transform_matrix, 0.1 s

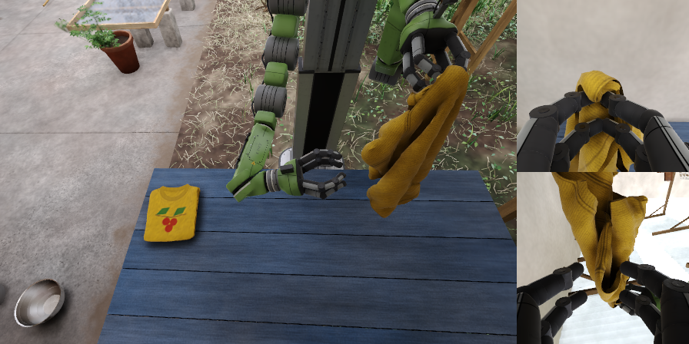R 620 -76 1207, -4 96 26, -100 -5 0, 39, tips 18 -28 147, 18 27 147, -18 27 147, -18 -27 147. L 563 70 1420, 97 1 -26, 1 -100 0, 0, tips 18 2 147, 18 -13 147, -18 -5 147, -18 5 147. Base. Camera 984 -219 1750, -55 -8 -83, -6 100 -6
right matrix: -0.012 -0.999 -0.044 0.620 0.261 -0.046 0.964 -0.076 -0.965 0.000 0.261 1.207; gripper: 0.039; thumb: 0.018 -0.028 0.147; index: 0.018 0.027 0.147; middle: -0.018 0.027 0.147; ring: -0.018 -0.027 0.147
left matrix: 0.257 0.010 0.966 0.563 0.000 -1.000 0.010 0.070 0.966 -0.003 -0.257 1.420; gripper: 0.000; thumb: 0.018 0.002 0.147; index: 0.018 -0.013 0.147; middle: -0.018 -0.005 0.147; ring: -0.018 0.005 0.147
base: 0.000 0.000 0.000

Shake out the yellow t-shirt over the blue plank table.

right matrix: -0.012 -0.999 -0.045 0.620 0.286 -0.046 0.957 -0.070 -0.958 -0.002 0.286 1.203; gripper: 0.040; index: 0.018 0.028 0.147; middle: -0.018 0.028 0.147; ring: -0.018 -0.028 0.147
left matrix: 0.256 0.010 0.967 0.563 0.000 -1.000 0.010 0.070 0.967 -0.003 -0.256 1.420; thumb: 0.018 -0.026 0.129; index: 0.018 0.028 0.122; middle: -0.018 0.033 0.120; ring: -0.018 -0.033 0.120
